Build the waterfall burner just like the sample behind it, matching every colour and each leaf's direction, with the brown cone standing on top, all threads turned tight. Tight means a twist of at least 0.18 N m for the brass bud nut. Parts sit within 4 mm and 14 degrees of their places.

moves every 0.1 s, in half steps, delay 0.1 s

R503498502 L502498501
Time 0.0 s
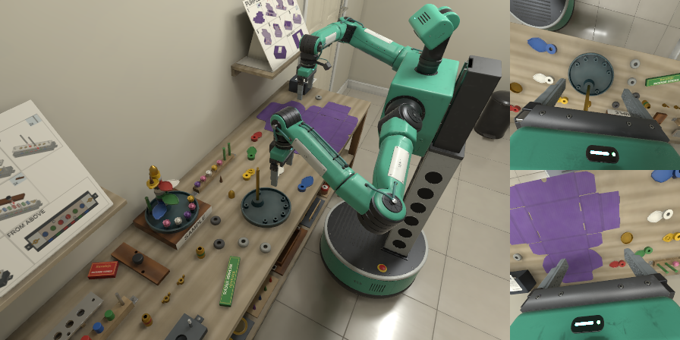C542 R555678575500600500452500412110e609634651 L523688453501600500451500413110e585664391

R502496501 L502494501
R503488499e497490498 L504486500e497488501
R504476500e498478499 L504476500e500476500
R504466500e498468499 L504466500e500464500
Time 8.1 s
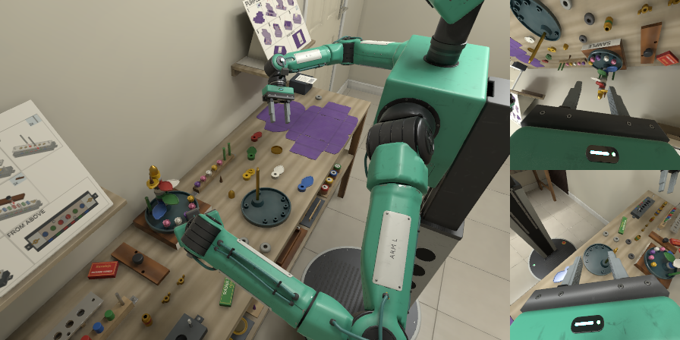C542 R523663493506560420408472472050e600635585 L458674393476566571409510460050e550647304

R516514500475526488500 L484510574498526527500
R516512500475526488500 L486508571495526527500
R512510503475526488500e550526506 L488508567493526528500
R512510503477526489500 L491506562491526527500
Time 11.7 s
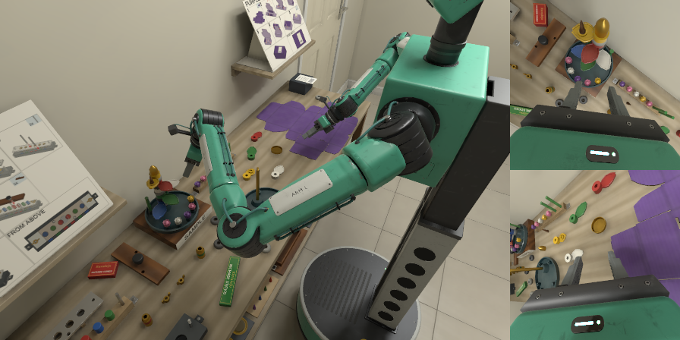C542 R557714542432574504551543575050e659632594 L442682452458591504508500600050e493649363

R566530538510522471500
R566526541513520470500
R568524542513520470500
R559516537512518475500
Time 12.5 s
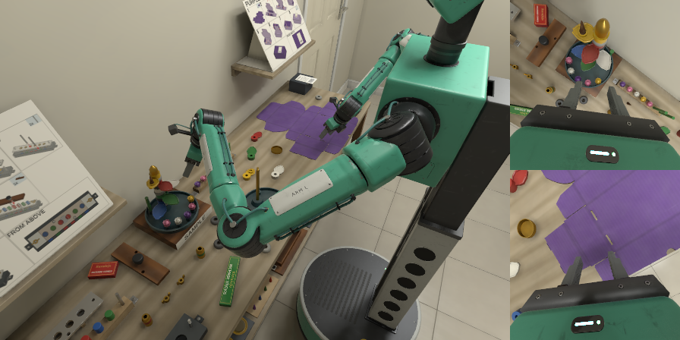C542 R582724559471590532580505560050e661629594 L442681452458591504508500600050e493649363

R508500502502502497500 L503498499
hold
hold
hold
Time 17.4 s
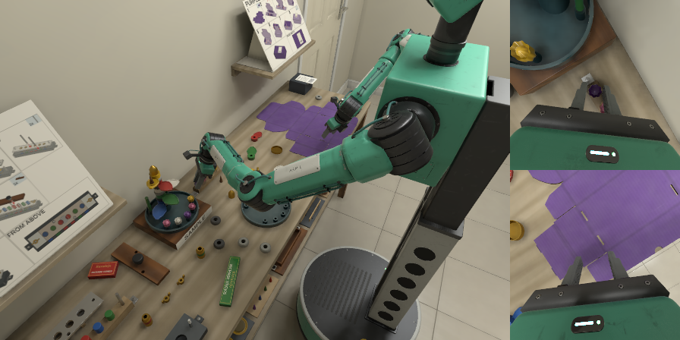C542 R585724561475590535582500558050e661630594 L439734487460591487469500595030e502666412

L501498498500500500497
hold
L501498498500500500497
L500498496502500501497
L500498496502500501497
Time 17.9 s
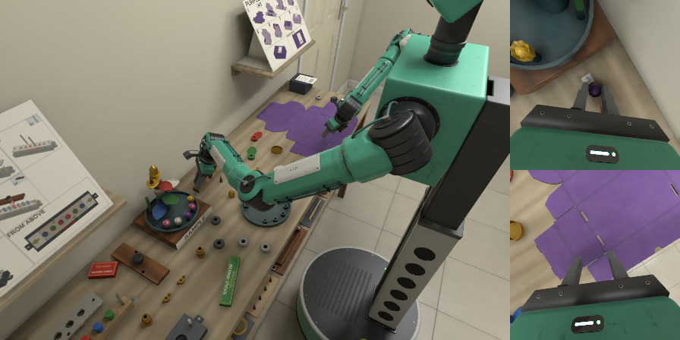C542 R585724561475590535582500558050e661630594 L439734487460591487469500595026e502666412

L502498497500500500497
L501498498
hold
hold
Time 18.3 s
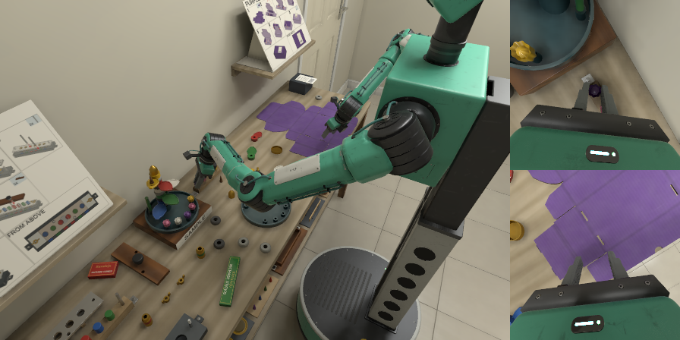C542 R585724561475590535582500558050e661630594 L439734486460591487469500595023e502666412

hold
L501484498
L501468498
L503450495
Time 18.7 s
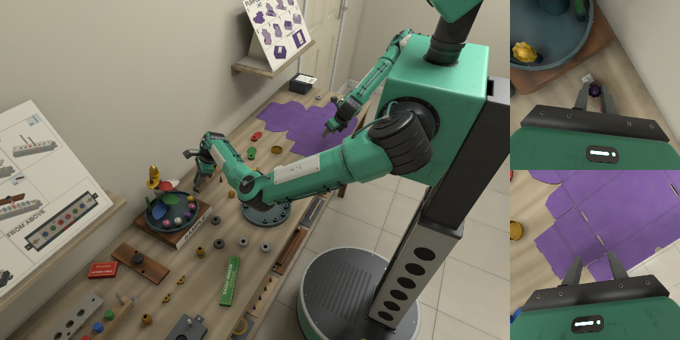C542 R585724561475590535582500558050e661630594 L438732487460591487469500595023e502666411

L509438489500502500500
L531444463500508500500
L555460435500516500500
L566472418501520498500
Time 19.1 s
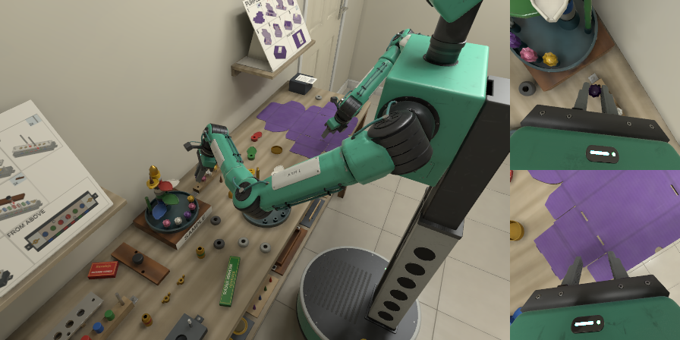C542 R585725561475590535582500558050e661630594 L443721481459590489473500596023e499665403

L570476416501520498500
L572482417500522500500
L572488417498524499500
L572490417498526499500
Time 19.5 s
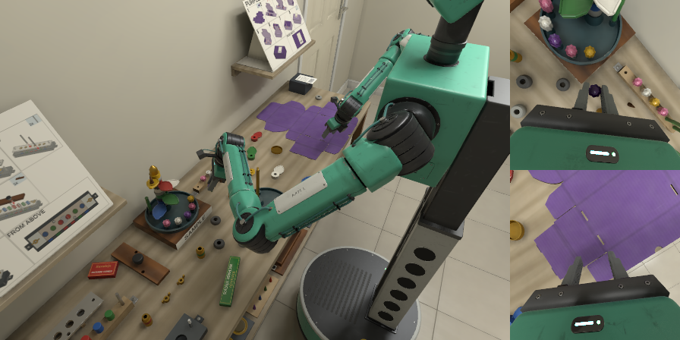C542 R585724561475590535582500558050e661630594 L459716464457590496490499599023e501667377

L574492418500526500500
L582496428500528500500
L593502441498530499500
L601508462499532497500
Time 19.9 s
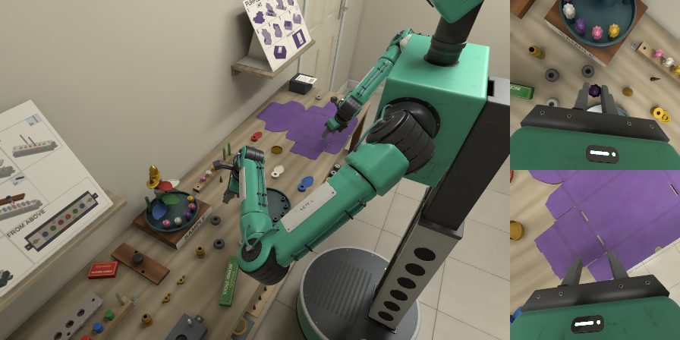C542 R585724561475590535582500558050e661630594 L476714447457590505510500599023e505663354

L608514482499534497500
L610520498500534500500
L612524507500536500500
L611526512498536499500
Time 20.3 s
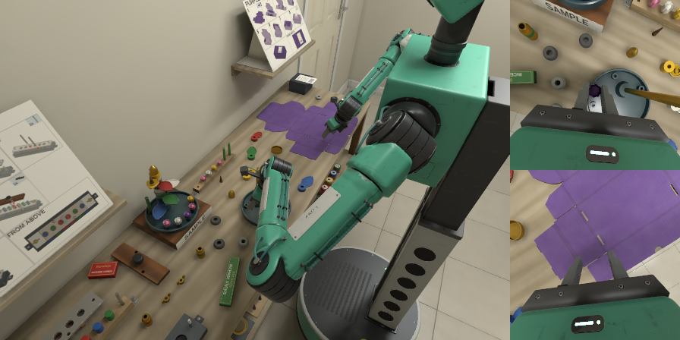C542 R585724561475590535582500558050e661630594 L499718444460590515535500594023e510662344

L609526513500536500500
L595522512500532500500
L578518509500526500500
L558514508501520498500
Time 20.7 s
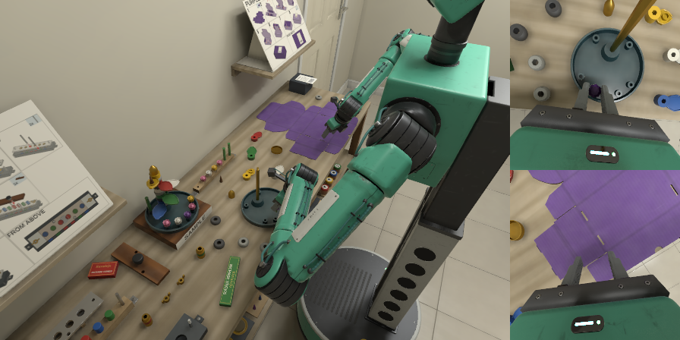C542 R585724561475590535582500558050e661630594 L521723447465590524558500582023e514667344

L542510504501514498500
L530506501500510500500
L522504501500506500500
L513502501500504500500
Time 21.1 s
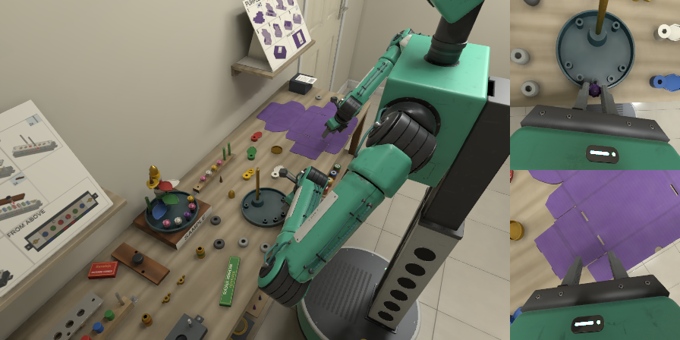C542 R585724561475590535582500558050e661630594 L529725448468591528566500575023e516669345

L507500500
hold
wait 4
L500500500
hold
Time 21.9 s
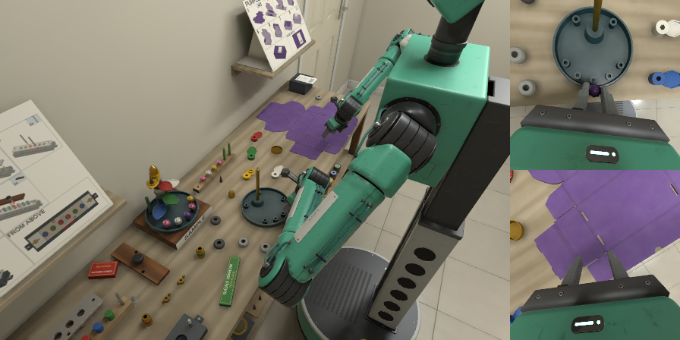C542 R585724561475590535582500558050e661630594 L530725448468591528567500575023e517670345

hold
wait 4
L493502505
L484508511
L482510510
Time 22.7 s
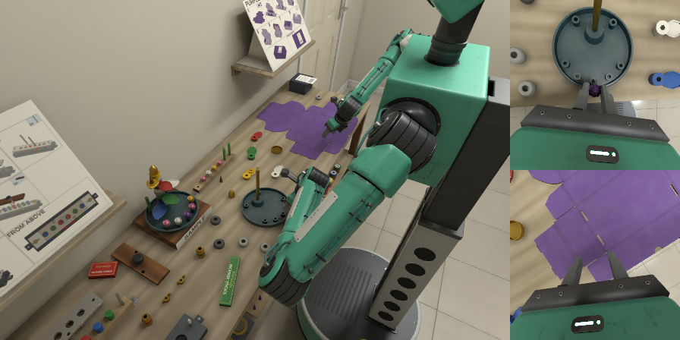C542 R585724561475590535582500558050e661630594 L530726449468591528567500575023e516670346

L484512507
L491512504
L497514501
L501514498
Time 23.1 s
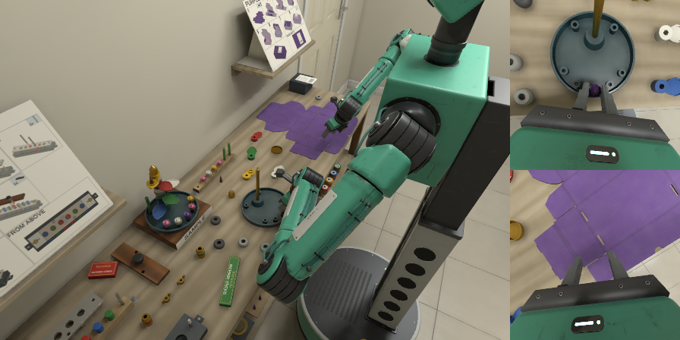C542 R585724561475590535582500558050e661630594 L526729452468591528567500575023e516671348

L504516498
L503518499e508510498
L501516498
L501508498
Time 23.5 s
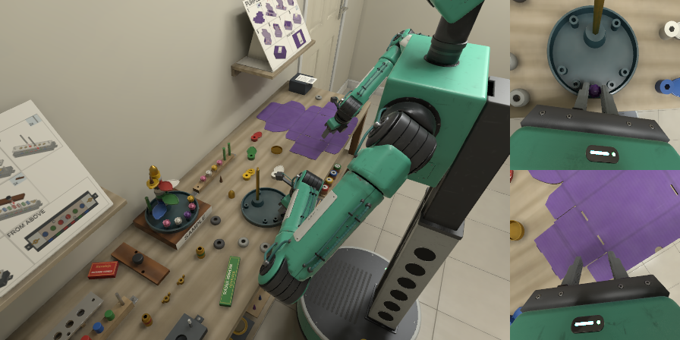C542 R585724561475590535582500558050e661630594 L526732452468591528567500575023e517672348

hold
hold
L502502497498500499497
hold
hold
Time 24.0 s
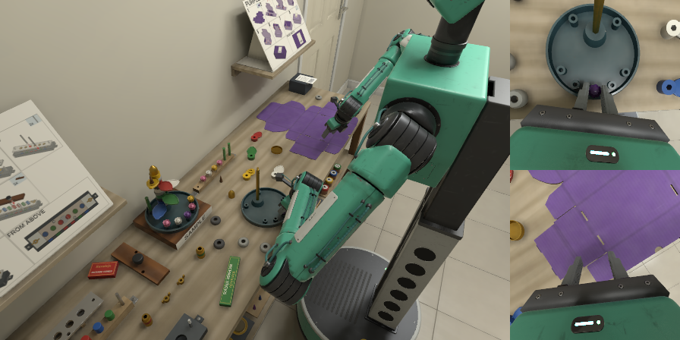C542 R585724561475590535582500558050e661630594 L526733452468591528567500575023e517672348

hold
hold
L502502497501500498507
hold
L501500498500500500500
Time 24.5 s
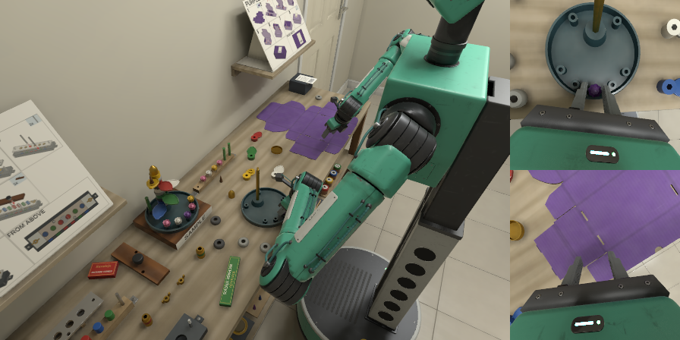C542 R585724561475590535582500558050e661630594 L526734451469591528567499574030e517672347

hold
L501490498
L501476498
L493454496500498500500
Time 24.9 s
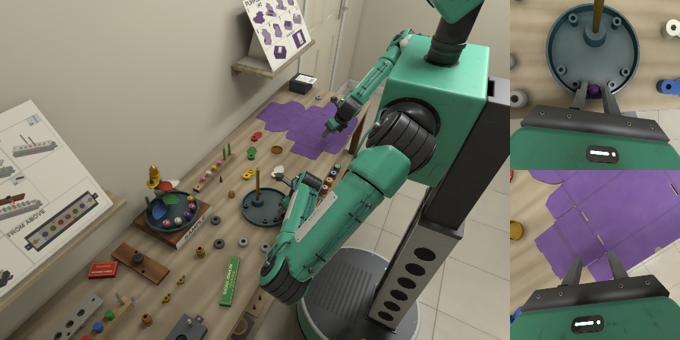C542 R585724561475590535582500558050e661630594 L526732451469591528567500574030e517672347

L476428493500494500500
L460412488500488500503
L448410486500484500500
L439410485500482500500
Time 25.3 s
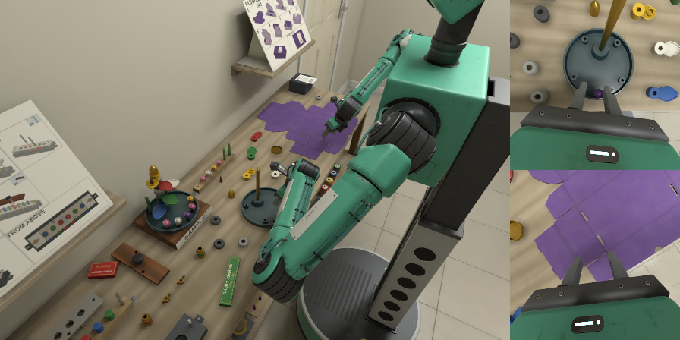C542 R585724561475590535582500558050e661630594 L520717450467591526562500579033e513667346

L434408487500482500500
L427420494500478500503
L418438512500472500500
L412464532500468500500
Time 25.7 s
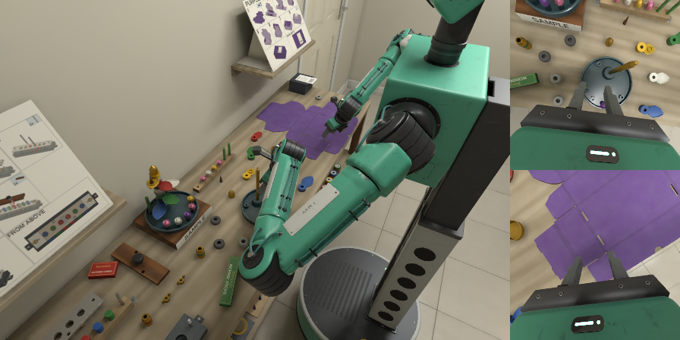C542 R585724561475590535582500558050e661630594 L504699448464591521549500587036e506658346

L413496549499466502500
L419522559499466502500
L425536565502468501500
L430544568502470501500
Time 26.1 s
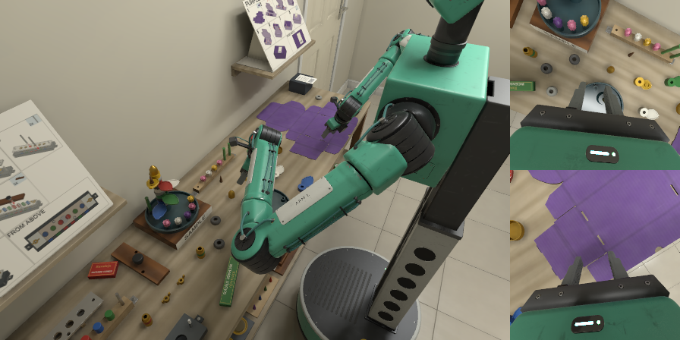C542 R585724561475590535582500558050e661630594 L485699460460591510525500597036e501661360

L433548567501470503500
L433550567501470503500
L433548567501470503500e506524596
L435548566500470500500
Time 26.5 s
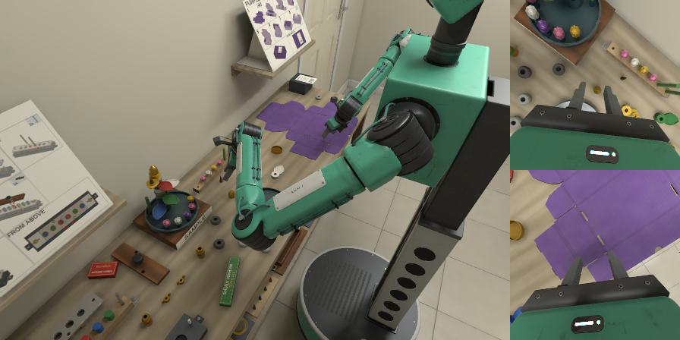C542 R585724561475590535582500558050e661630594 L470710475458591501502500600036e500666379

L435550566500470500500
L439544561501472503500
L449538551501476503500
L461530539501482503500
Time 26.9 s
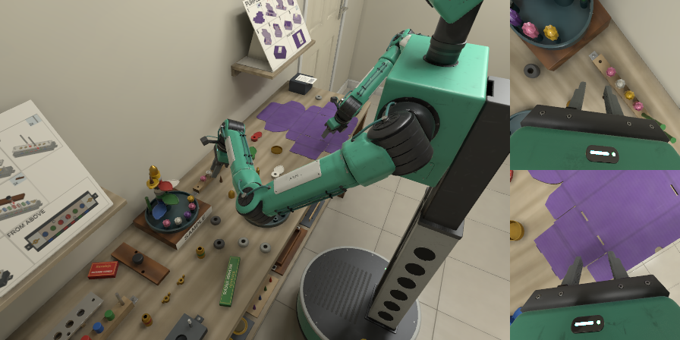C542 R585724561475590535582500558050e661630594 L456720490460591491480501598036e501668401

L470522527501488503500
L477514519502492501500
L486510512502494501500
L493506508
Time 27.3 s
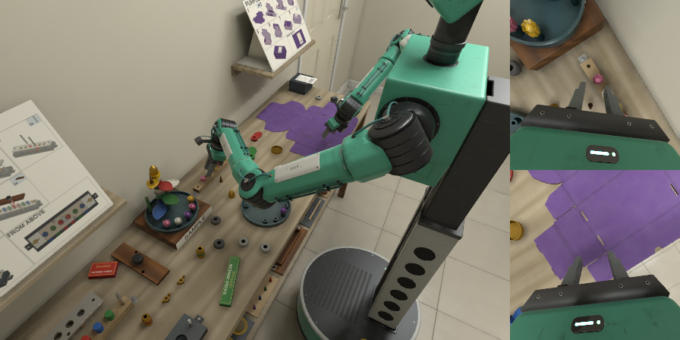C542 R585724561475590535582500558050e661630594 L449724496460591488471500596036e503666414

L496504502499498502500
L497500501
hold
hold
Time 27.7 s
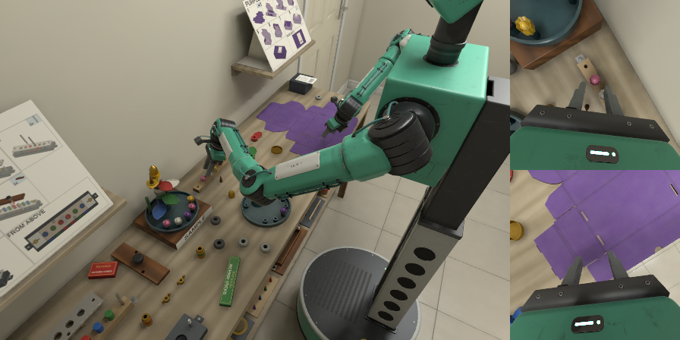C542 R585724561475590535582500558050e661630594 L448725497460591487469500595036e504666417

hold
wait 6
L492504493503500499497
L483514490
L479524488500500500497
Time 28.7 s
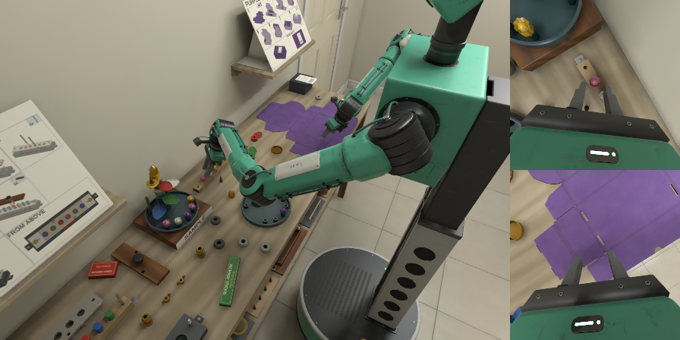C542 R585724561475590535582500558050e661630594 L447726496460591488469499595033e504666417

L482530492
L490528494
L498524496
L500512496
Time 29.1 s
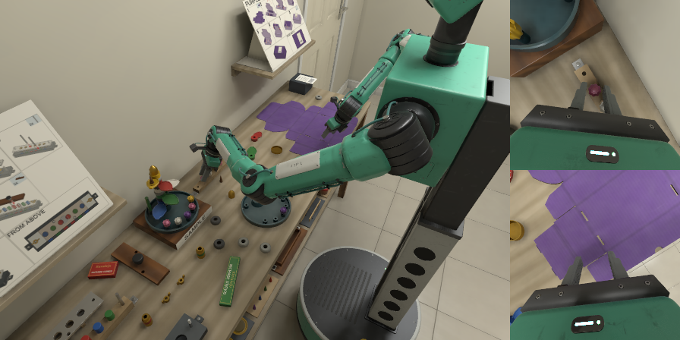C542 R585724561475590535582500558050e661630594 L444733495460591487469500595031e504666419

hold
L502498497
L502498497500500500497
L501498498
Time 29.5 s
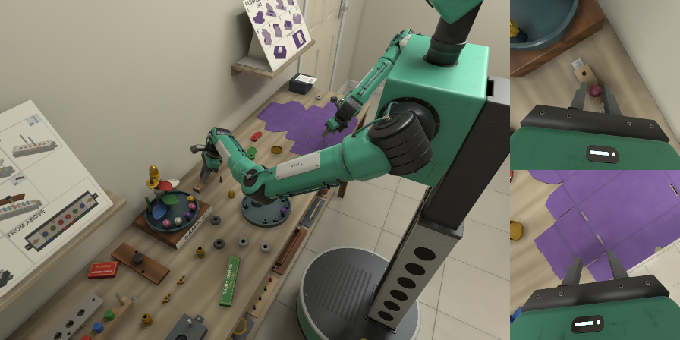C542 R585724561475590535582500558050e661630594 L444734495460591487469500595031e505667419

L501498498500500500497
hold
L502498497500500500497
hold
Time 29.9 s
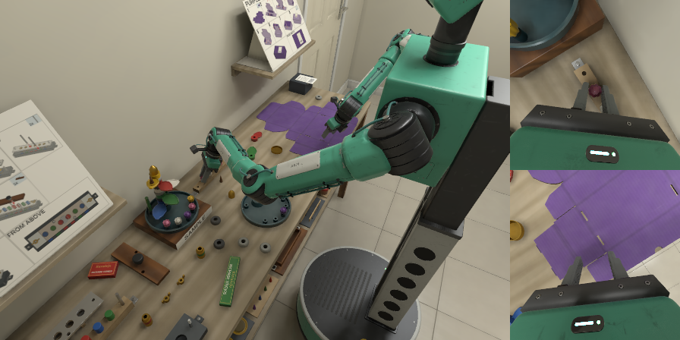C542 R585724561475590535582500558050e661630594 L444734495460591487469500595023e505667419

L501498498500500500497
hold
hold
hold
L499486497
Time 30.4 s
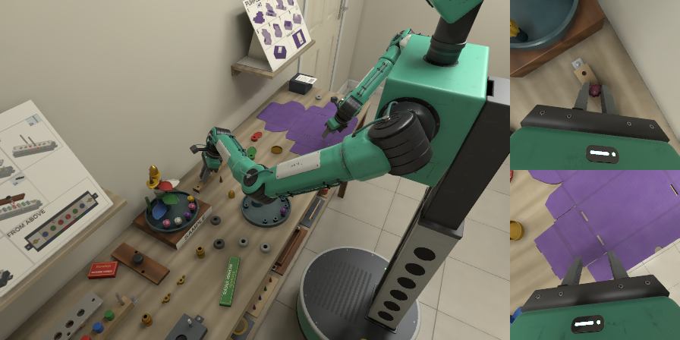C542 R585724561475590535582500558050e661630594 L444734495460591487469500595023e505667419

L501472498
L502454497
L505442491
L523438472502508501500
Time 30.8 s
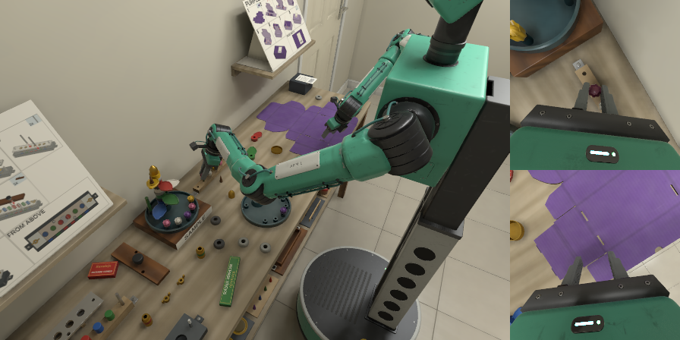C542 R585724561475590535582500558050e661630594 L444729495460591487469500595023e503666418

L546444453500518500500
L561452436500524500500
L566458432500526500500
L567462430498526499500
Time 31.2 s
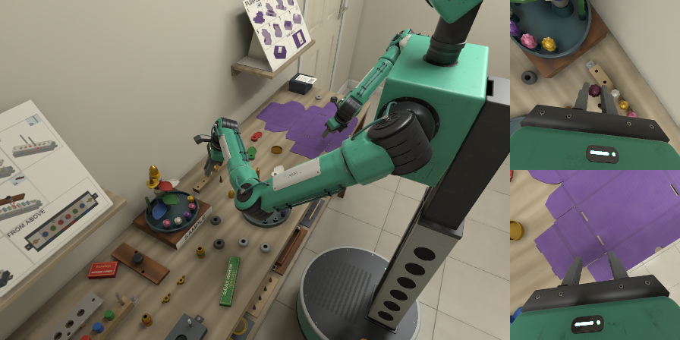C542 R585724561475590535582500558050e661630594 L452716487458590492481499598023e500667401

L568464431499526497500
L568464431501526498500
L568464431500526500500
L571466430498526499500
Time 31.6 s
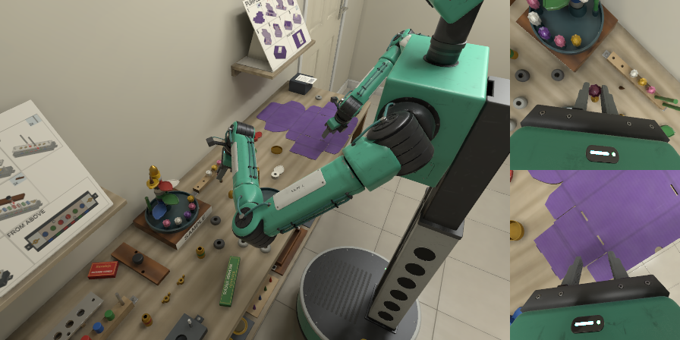C542 R585724561475590535582500558050e661630594 L467708472457590501500499600023e500666379

L574472430498524499500
L577486432498522499500
L581502436499522497500
L582524444501518498500
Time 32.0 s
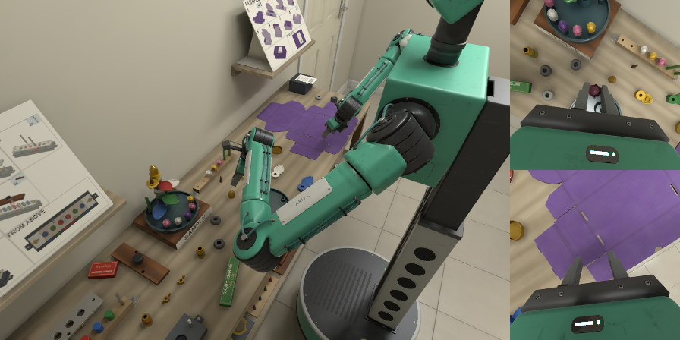C542 R585724561475590535582500558050e661630594 L483702457458590508519500598023e502663360

L581542453500512500500
L578558462498508499500
L572566468
L562560474500502500500
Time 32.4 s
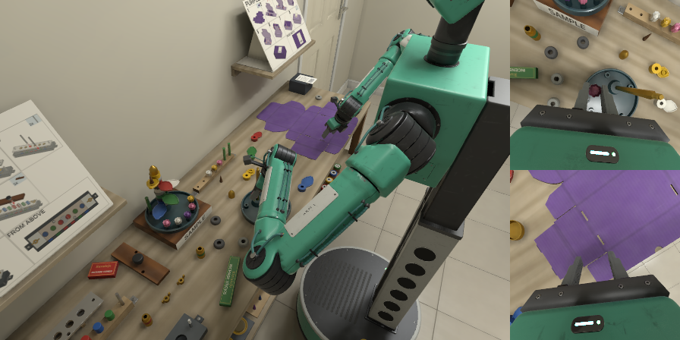C542 R585724561475590535582500558050e661630594 L500710447460591512529500596023e509664348

L549548480500502500500
L534536485
L528528488500502500500
L518518492
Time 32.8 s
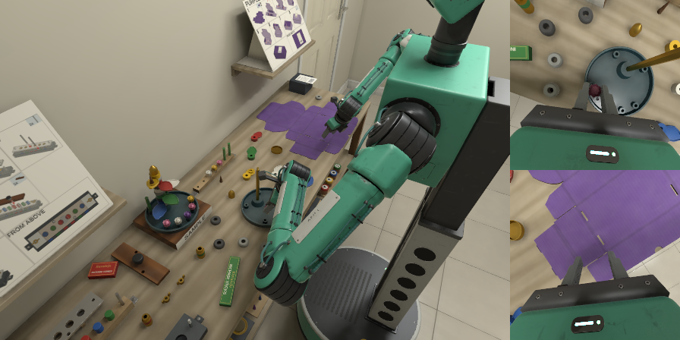C542 R585724561475590535582500558050e661630594 L511722442460591513530500595023e515668344

L513512494
L509506496
L506502497
hold
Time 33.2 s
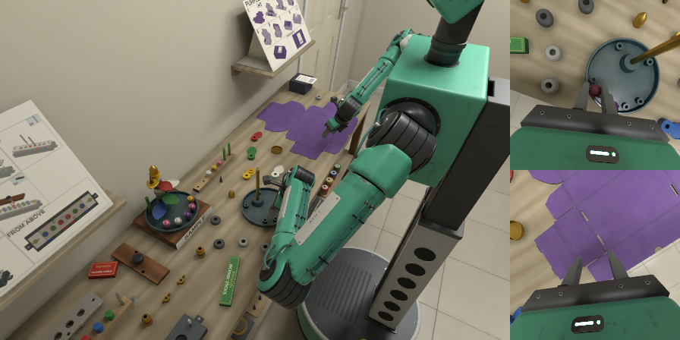C542 R585724561475590535582500558050e661630594 L514725441460591513531500595023e516669343

hold
hold
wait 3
L488504500
L477508503
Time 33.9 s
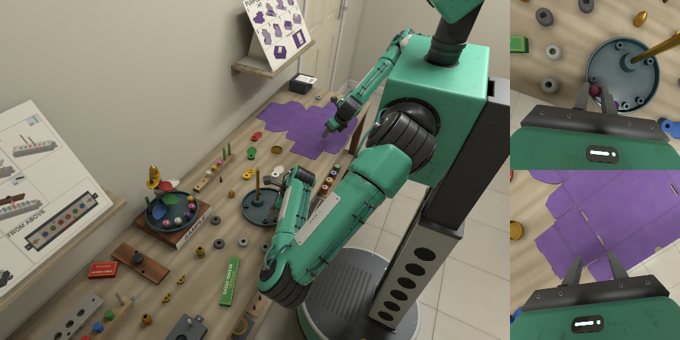C542 R585724561475590535582500558050e661630594 L514725441460591513531500595023e517669343

L474512505
L476514505
L486514501
L496512500
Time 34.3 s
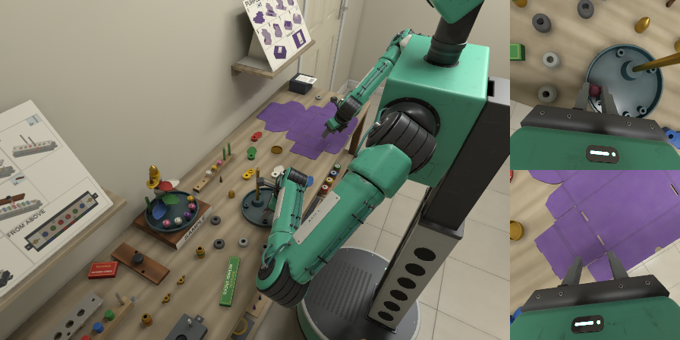C542 R585724561475590535582500558050e661630594 L508728442460591513531500595023e516668344

L501514498
L503516499
L501518498
L501516498
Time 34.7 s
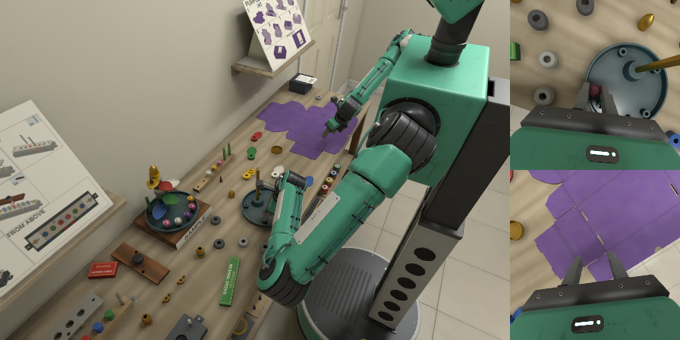C542 R585724561475590535582500558050e661630594 L508732443460591513531500595023e516669344

L501510498
hold
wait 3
L501502498500500500507
hold
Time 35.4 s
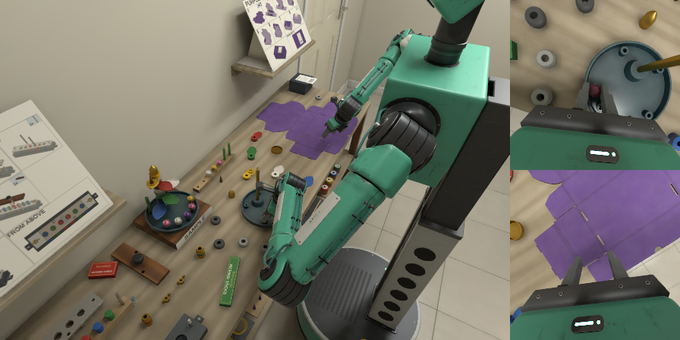C542 R585724561475590535582500558050e661630594 L508733443460591513531500595023e517669344

hold
hold
L501490498
L501478498
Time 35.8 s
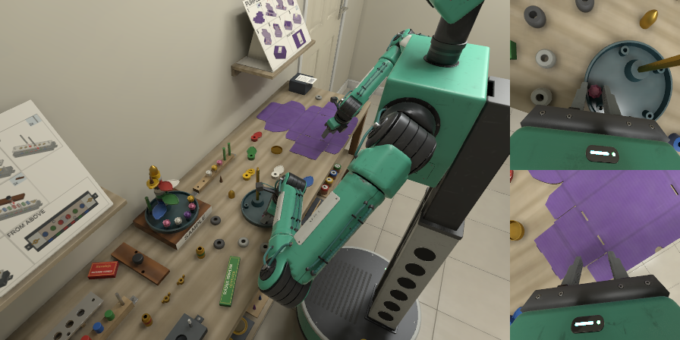C542 R585724561475590535582500558050e661630594 L508734443460591513531500595030e517670345

L494458503
L479436508501504498500
L461424519501506498504
L447420527500508500500
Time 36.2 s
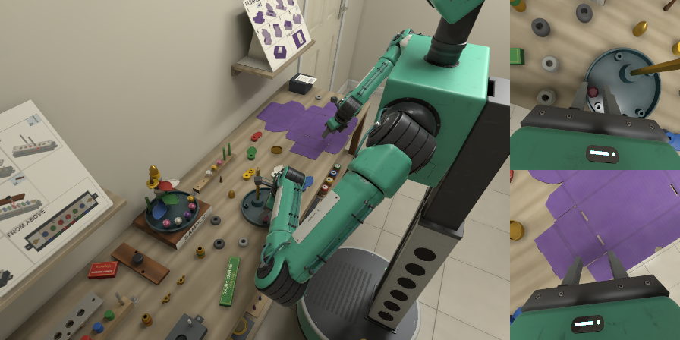C542 R585724561475590535582500558050e661630594 L506725444460591514532500595030e514667344

L438422531500510500503
L432426529500510500500
L424444527500510500500
L411470522500508500500
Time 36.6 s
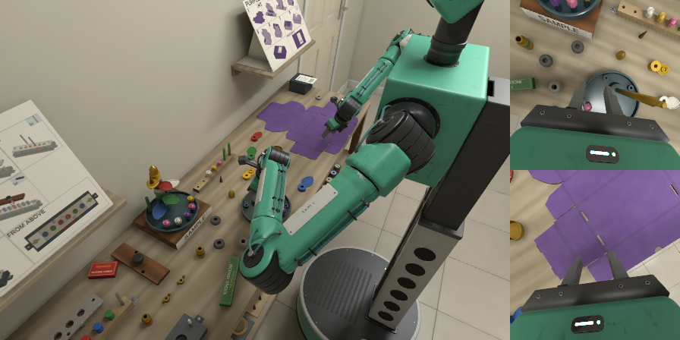C542 R585724561475590535582500558050e661630594 L493708450461591516538500592036e506660348

L408496527500508500500
L415516543502508501500
L433528563502506501500e486522564
L452534578500504500500e489532582
